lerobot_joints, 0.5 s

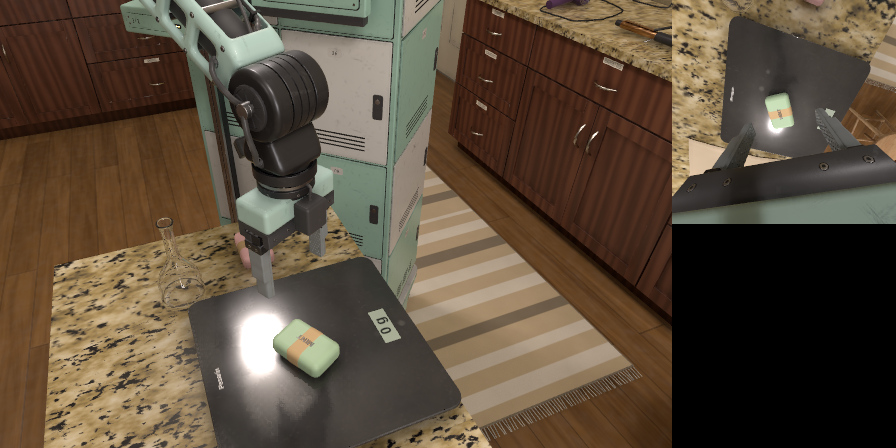R joints -24 70 44 68 -50 60 -2, 677 329 158, 1 0 -100, -96 26 0, 84. Torso joints 868. Camera 1084 568 587, -72 -32 -61, -40 92 -1
{"j1.pos": -24.2, "j2.pos": 70.4, "j3.pos": 43.8, "j4.pos": 67.6, "j5.pos": -49.8, "j6.pos": 60.0, "j7.pos": -2.4, "grip.pos": 77, "t1.pos": 868.1}

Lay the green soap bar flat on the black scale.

{"j1.pos": -23.5, "j2.pos": 68.8, "j3.pos": 44.0, "j4.pos": 70.0, "j5.pos": -49.4, "j6.pos": 59.8, "j7.pos": -1.7, "grip.pos": 77, "t1.pos": 868.1}
